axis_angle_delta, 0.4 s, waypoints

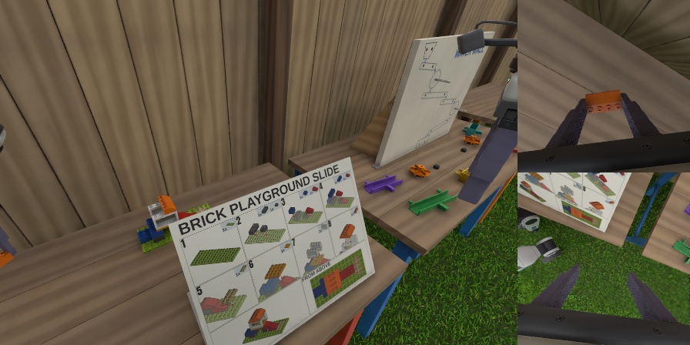R 515 -306 323, 0 0 -100, 80 -60 0, 90. L 420 620 99, 0 0 -100, 98 -20 -1, 63. Base. Camera 158 10 552, 83 9 -56, 11 -99 0

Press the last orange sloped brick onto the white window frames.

right position: 0.0 0.0 0.0; rotation: 0.99 -0.15 0.02 0.1
left position: 8.8 -11.8 3.5; rotation: 0.00 0.00 1.00 21.6; gripper: 5.3
base: 0.0 0.0 0.0
